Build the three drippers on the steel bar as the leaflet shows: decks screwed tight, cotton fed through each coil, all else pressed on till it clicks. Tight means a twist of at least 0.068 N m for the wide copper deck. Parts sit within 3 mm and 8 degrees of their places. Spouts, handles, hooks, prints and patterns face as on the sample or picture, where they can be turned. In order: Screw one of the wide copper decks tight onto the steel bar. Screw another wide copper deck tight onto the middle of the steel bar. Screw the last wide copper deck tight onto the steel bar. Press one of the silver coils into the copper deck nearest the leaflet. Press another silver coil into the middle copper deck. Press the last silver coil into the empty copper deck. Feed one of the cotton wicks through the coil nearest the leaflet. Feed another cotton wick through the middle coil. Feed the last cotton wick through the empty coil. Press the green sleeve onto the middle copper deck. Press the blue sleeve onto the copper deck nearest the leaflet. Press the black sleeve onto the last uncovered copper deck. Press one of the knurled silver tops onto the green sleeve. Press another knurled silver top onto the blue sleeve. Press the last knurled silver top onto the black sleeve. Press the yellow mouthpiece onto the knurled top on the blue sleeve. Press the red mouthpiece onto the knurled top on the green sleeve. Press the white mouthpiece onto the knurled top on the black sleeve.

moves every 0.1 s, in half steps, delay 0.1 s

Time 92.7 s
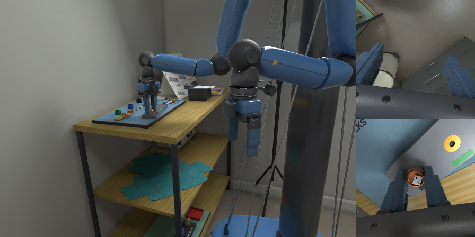C517 R467576521499600500571501571028e547525516 L541569398500600500524500403094e618523417

R502506500
R500504500
hold
hold
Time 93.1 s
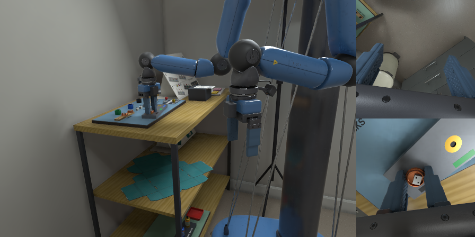C517 R467577521499600500571501571028e547525516 L541569398500600500524500403094e618523417

R500500500500528500500
R500500500500560500500
R500502500500584500500
R500502500500598500500
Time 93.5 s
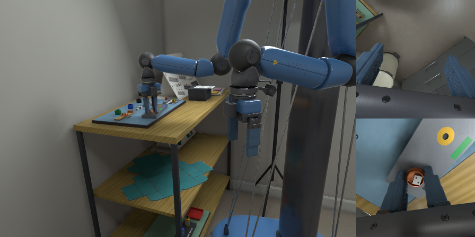C517 R467577521499600500592501538028e547525516 L541569398500600500524500403094e618523417

R500502500500604500500
R500502500498604500500
R500502500498604500500
R500502500500606500500
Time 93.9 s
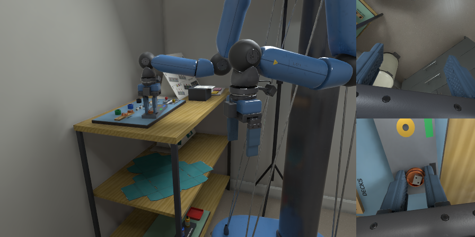C517 R467577521499600500592501461028e547525516 L541569398500600500524500403094e618523417

R500502500500606500500
R500502500498604500500
R500500500498604500500
R500500500498604500500
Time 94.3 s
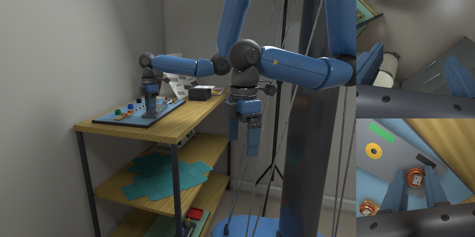C517 R467577521499600500536500407028e547525516 L541569398500600500524500403094e618523417

R500500500498606500500
R500502500498606500500
R500500500498606500500
R500500500498604500500
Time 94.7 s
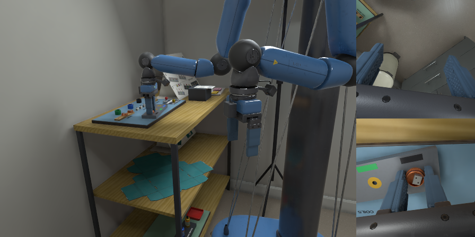C517 R467577521500600501458500409028e547525516 L541569398500600500524500403094e618523417

R500502500498604500500
R500502500498606500500
R500502500498606502500
R500500500500606502500
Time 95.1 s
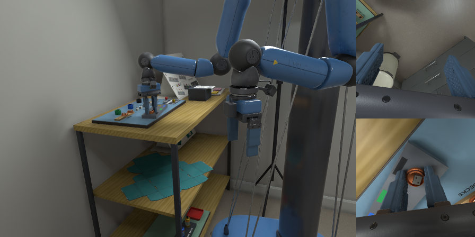C517 R467577520500600500405500467028e547525516 L541569398500600500524500403094e618523417

R500500500500604502500
R500502500500604502500
R500500500500604502500
R500500500500606502500
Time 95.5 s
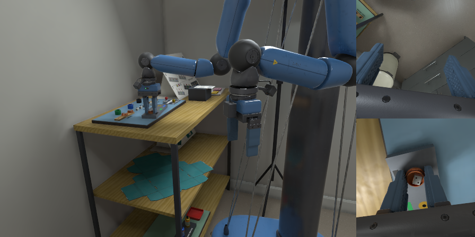C517 R467577520500600500410500544028e547525516 L541569398500600500524500403094e618523417

R500500500500606500500
R500502500500602500500
R500502500500586502500
R500502500500566500510
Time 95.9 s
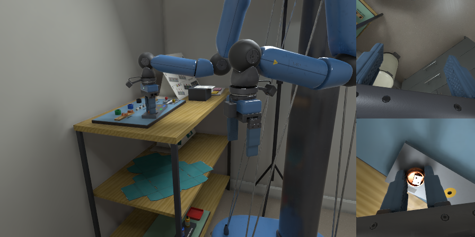C517 R467577521500600500464500593028e547525516 L541569398500600500524500403094e618523417

R500502500500540500508
R500502500500512500500
R500500500500476500500
R500498500500442500500
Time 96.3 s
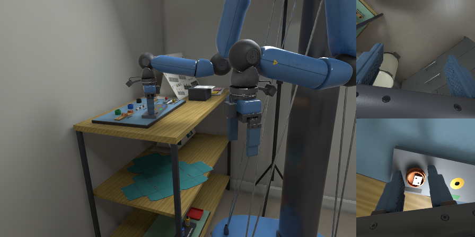C517 R467577520500600500474500596036e547525516 L541569398500600500524500403094e618523417

R500498500500416500500
R500498500500402500500
R500500500500396500500
R500500500500392502500
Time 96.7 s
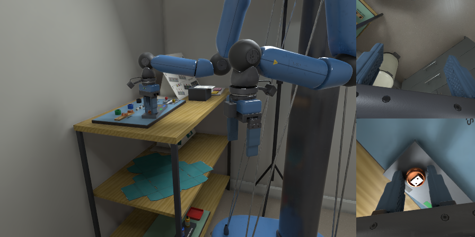C517 R467577520500600500417500556036e547525516 L541569398500600500524500403094e618523417

R500500500500392502500
R500500502500394500500
R500500502502394500500
R500498500502392500500
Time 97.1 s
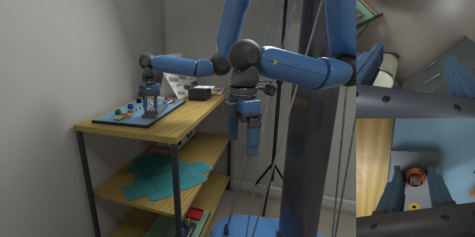C517 R467577521500600500402500478036e547525516 L541569398500600500524500403094e618523417

R500498498500394500500
R500500500500394500500
R500500500500394500500
R500500500500392500500
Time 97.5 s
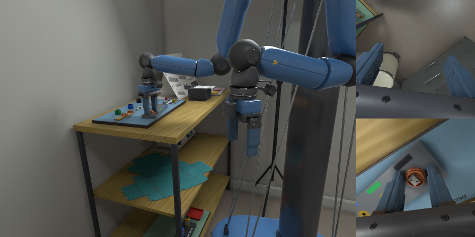C517 R467577521500600500449500414036e547525516 L541569398500600500524500403094e618523417

R500500500500392500500
R500500500502394500500
R500498500502394500500
R502498500500394500500
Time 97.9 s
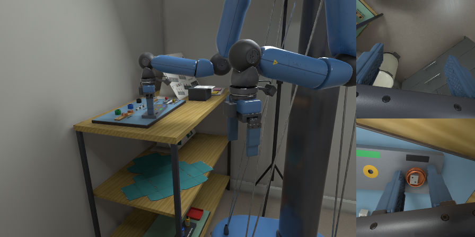C517 R467577521500600500527500404036e547525516 L541569398500600500524500403094e618523417

R500500500500394500500
R500500500500394500500
R500500500500392500500
R500500500500392500500
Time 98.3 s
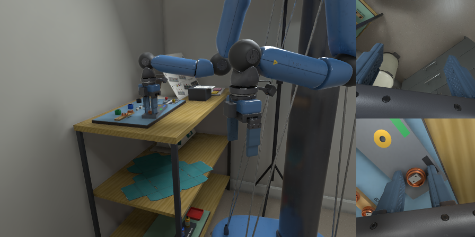C517 R467577521500600500589500454036e547525516 L541569398500600500524500403094e618523417

R500498500502394500500
R500498500502394500500
R500500500500394500500
R500500500500394500500
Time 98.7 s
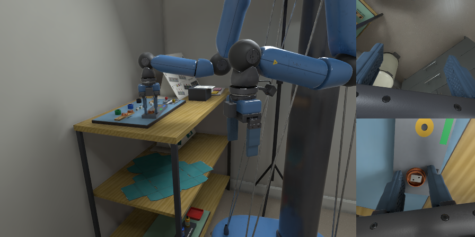C517 R467577521500600500595500533036e547525516 L541569398500600500524500403094e618523417

R500500500500392500500
R502500500500394500488
R500498500500410500500
R500498500500428500500
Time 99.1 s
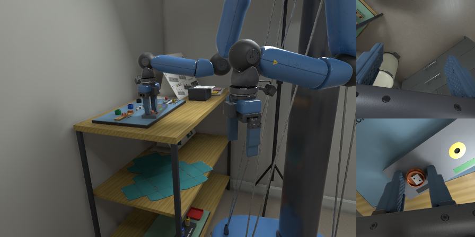C517 R467577521500600500546500589029e547525516 L541569398500600500524500403094e618523417

R500500500500458500500
hold
R500500500500500500495
hold
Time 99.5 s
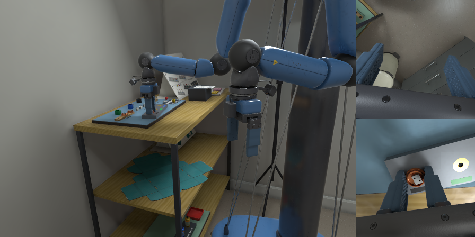C517 R467577521500600500529500596028e547525516 L541569398500600500524500403094e618523417

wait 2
R500500500500528500500
R500500500500560500500
R500500500500584500500
R500500500500600500500
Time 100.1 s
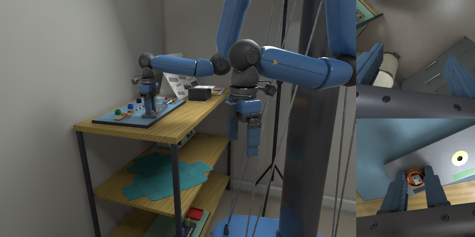C517 R467577521500600500556500583028e547525516 L541569398500600500524500403094e618523417

R500500500500606500500
R500500500500606500500
R500500500500606500500
R500500500500606500500
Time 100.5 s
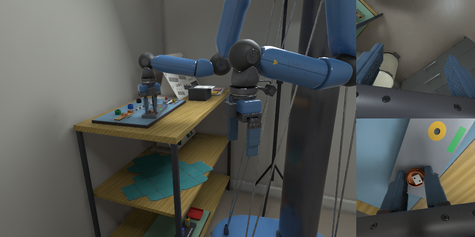C517 R467577521500600500596500527028e547525516 L541569398500600500524500403094e618523417

R500500500500606500500
R500500500500608500500
R500500500500608500500
R500500500500606500500
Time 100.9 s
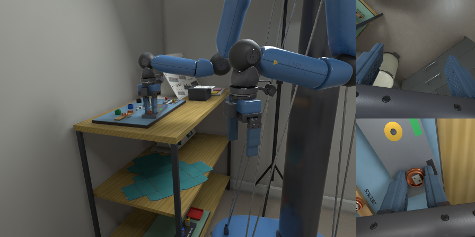C517 R467577521500600500580500440028e547525516 L541569398500600500524500403094e618523417

R500500500500606500500
R500500500500608500500
R500500500500606500500
R500500500500606500500
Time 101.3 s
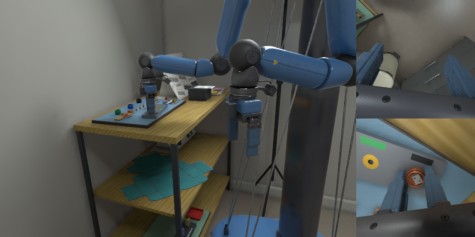C517 R467577521500600500512500401028e547525516 L541569398500600500524500403094e618523417

R500500500500608500500
R500500500500608500500
R500500500500606500500
R500500500500606500500
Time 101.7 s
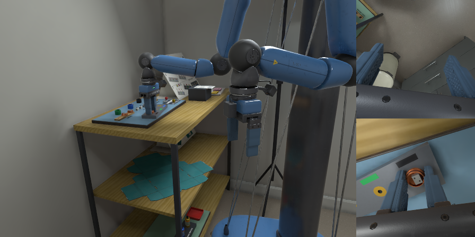C517 R467577520500600500436500423028e547525516 L541569398500600500524500403094e618523417

R500500500500608500500
R500500500500608500500
R500500500500606500500
R500500500500606500500
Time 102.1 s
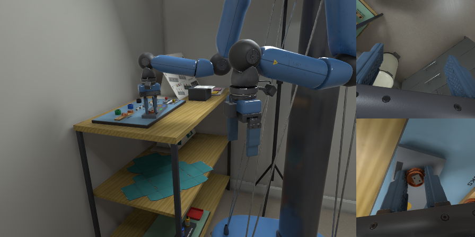C517 R467577520500600500400500494028e547525516 L541569398500600500524500403094e618523417

R500500500500606500500
R500500500500606500500
R500500500500608500500
R500500500500604500500
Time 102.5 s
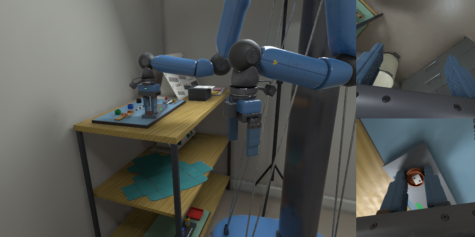C517 R467577520500600500427500568028e547525516 L541569398500600500524500403094e618523417

R500500500500588500500
R500500500500568500510
R500500500500540500508
R500500500500512500500
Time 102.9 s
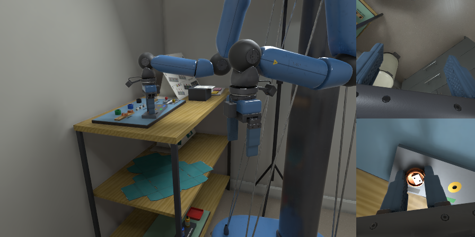C517 R467577520500600500479500598028e547525516 L541569398500600500524500403094e618523417

R500500500500476500500
R500500500500442500500
R500498500500416500500
R500498500500402500500
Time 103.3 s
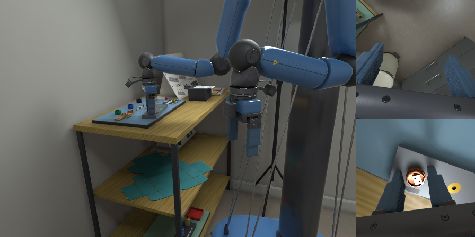C517 R467577520500600500453500588036e547525516 L541569398500600500524500403094e618523417

R500500500500396500500
R500500500500394500500
R500500500500392500500
R500500500500392500500
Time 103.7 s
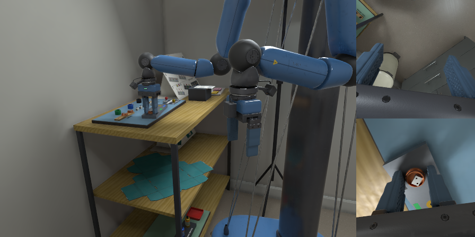C517 R467577520500600500404500529036e547525516 L541569398500600500524500403094e618523417

R502500500500392500500
R502498500500392500500
R500498500500394500500
R500500500500394500500
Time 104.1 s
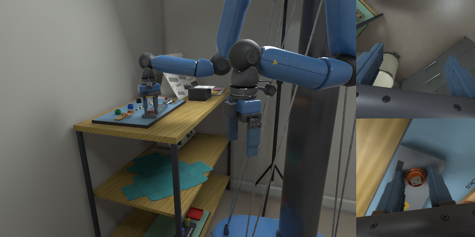C517 R467577520500600500414500450036e547525516 L541569398500600500524500403094e618523417

R500500500500394500500
R500500500500394500500
R500498500500392500500
R500498500500392500500
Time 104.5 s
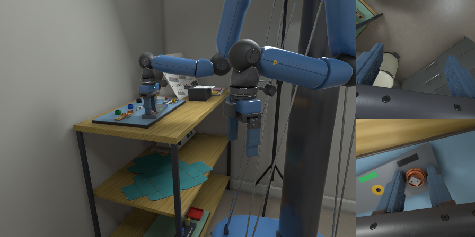C517 R467577520500600500477500403036e547525516 L541569398500600500524500403094e618523417

R500500500500394500500
R500500500500394500500
R500500500502394500500
R500500502502394500500
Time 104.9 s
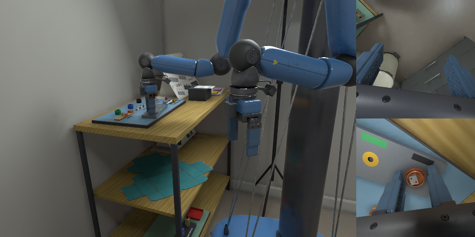C517 R467577520500600500555500417036e547525516 L541569398500600500524500403094e618523417

R500498500500392500500
R500498500500394500500
R500500500500394500500
R502500500500394500500
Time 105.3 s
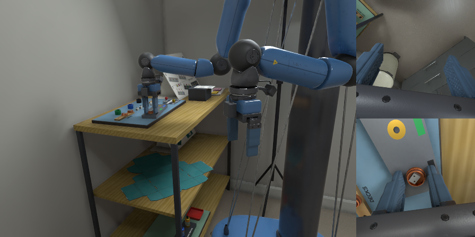C517 R467577521500600500598500482036e547525516 L541569398500600500524500403094e618523417

R500500500500392500500
R500500500500394500500
R500498500500394500500
R500498500500396500489
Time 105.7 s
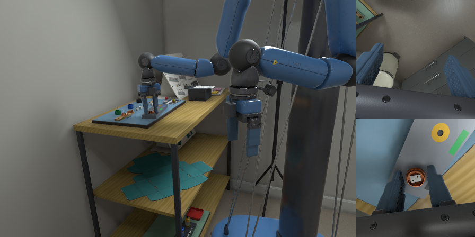C517 R467577521500600500580500559036e547525516 L541569398500600500524500403094e618523417

R500500500500408502500
R500500500500428502500
R500500500500460500500
R500500500500486500500
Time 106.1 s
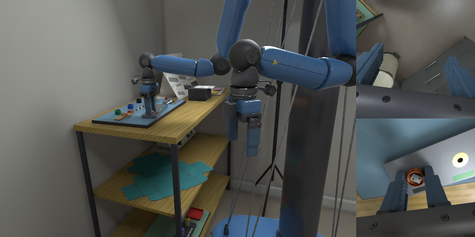C517 R467577521500600500531500595028e547525516 L541569398500600500524500403094e618523417

R500500500500498500495
hold
hold
hold
R500500500500530500500
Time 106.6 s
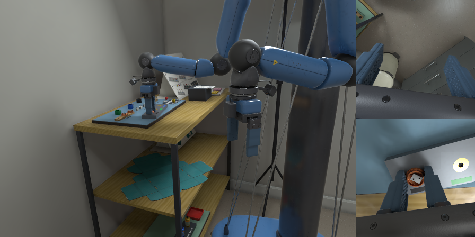C517 R467577521500600500528500596028e547525516 L541569398500600500524500403094e618523417

R500500500500562500500
R500500500500584500500
R500500500500598500500
R500500500500606500500
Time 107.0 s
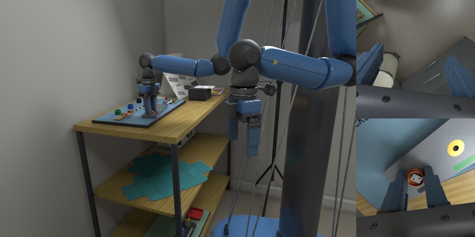C517 R467577521500600500578500563028e547525516 L541569398500600500524500403094e618523417

R500500500500606500500
R500500500498606500500
R500500500498608500500
R500500500500608500500
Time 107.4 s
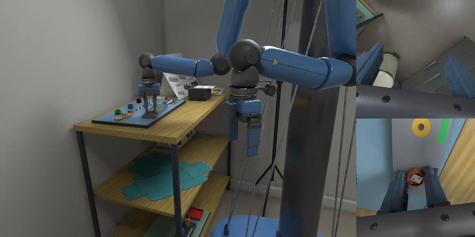C517 R467577521500600500599500486028e547525516 L541569398500600500524500403094e618523417

R500500500500606500500
R500500500500606500500
R500500500500606500500
R500500500500606500500
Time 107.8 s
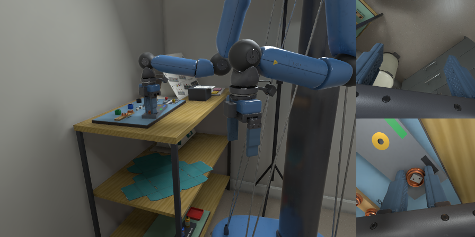C517 R467577521500600500559500419028e547525516 L541569398500600500524500403094e618523417

R500500500500606500500
R500500500500606500500
R500500500500608500500
R500500500500608500500
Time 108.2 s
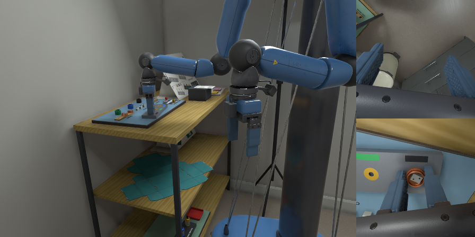C517 R467577521500600500481500402028e547525516 L541569398500600500524500403094e618523417

R500500500500606500500
R500500500500606500500
R500500500500608500500
R500500500500608502500
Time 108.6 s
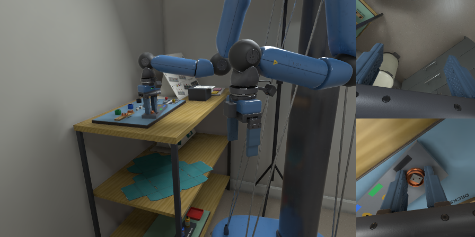C517 R467577520500600500422500438028e547525516 L541569398500600500524500403094e618523417

R500500500500606502500
R500500500498606500500
R500500500498606500500
R500500502500608500500
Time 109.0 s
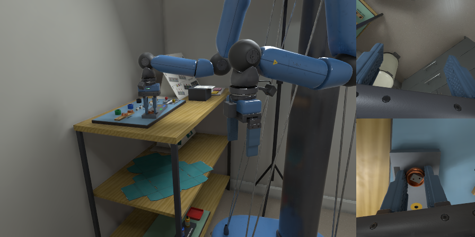C517 R467577520500600500403500524028e547525516 L541569398500600500524500403094e618523417

R500500502500608500500
R500500500500606500500
R500500500500604500500
R500500500500588500500
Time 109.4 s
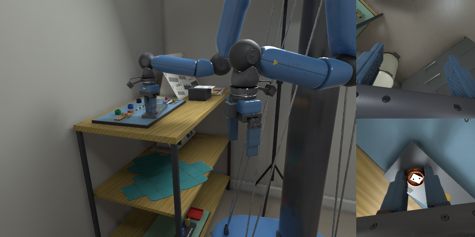C517 R467577520500600500450500587028e547525516 L541569398500600500524500403094e618523417

R500500500500568500510
R500500500500540500508
R500500500500512500500
R500500500500476500500
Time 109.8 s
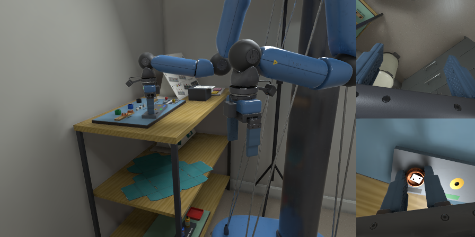C517 R467577520500600500481500598031e547525516 L541569398500600500524500403094e618523417

R500500500500442500500
R500498500500416500500
R500498500500400500500
R500500500500396500500
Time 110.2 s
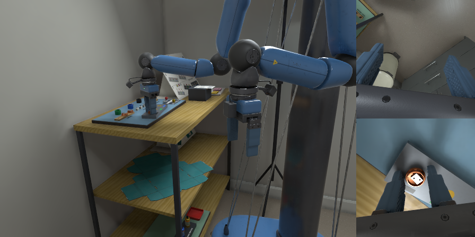C517 R467577520500600500437500578036e547525516 L541569398500600500524500403094e618523417

R502500500500394500500
R500498500500394500500
R500498500500394500500
R500500500500392500500
